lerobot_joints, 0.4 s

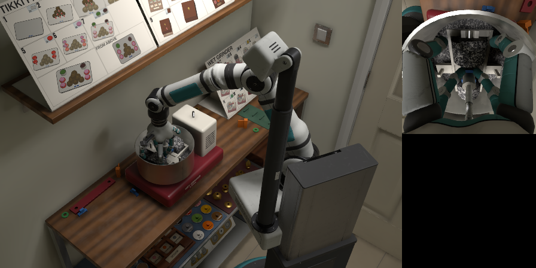R joints -48 22 103 0 55 66, 414 390 1030, 0 0 -100, 95 -32 0, 119, tips 0 -72 147, 68 -23 147, 10 11 150, -68 93 131, -13 -7 149. Torso joints 701. Base. Camera -821 722 2286, 68 -28 -68, -37 -93 0
{"j1.pos": -47.6, "j2.pos": 22.0, "j3.pos": 102.7, "j4.pos": 0.1, "j5.pos": 55.1, "j6.pos": 66.3, "grip.pos": 75, "thumb_x.pos": 0.0, "thumb_y.pos": -71.7, "thumb_z.pos": 146.8, "index_x.pos": 67.9, "index_y.pos": -22.6, "index_z.pos": 147.0, "middle_x.pos": 10.5, "middle_y.pos": 11.4, "middle_z.pos": 149.8, "ring_x.pos": -67.6, "ring_y.pos": 93.2, "ring_z.pos": 130.7, "little_x.pos": -13.1, "little_y.pos": -6.6, "little_z.pos": 149.4, "t1.pos": 701.3, "forward.pos": 0.0, "left.pos": 0.0, "turn_left.pos": 0.0}

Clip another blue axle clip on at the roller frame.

{"j1.pos": -47.5, "j2.pos": 21.8, "j3.pos": 102.5, "j4.pos": 0.1, "j5.pos": 55.5, "j6.pos": 66.3, "grip.pos": 65, "thumb_x.pos": 0.0, "thumb_y.pos": -71.5, "thumb_z.pos": 146.8, "index_x.pos": 67.6, "index_y.pos": -22.6, "index_z.pos": 147.0, "middle_x.pos": 7.7, "middle_y.pos": 10.5, "middle_z.pos": 147.8, "ring_x.pos": -68.6, "ring_y.pos": 94.7, "ring_z.pos": 129.0, "little_x.pos": -11.8, "little_y.pos": -4.4, "little_z.pos": 147.2, "t1.pos": 701.6, "forward.pos": -0.1, "left.pos": 0.1, "turn_left.pos": 0.0}
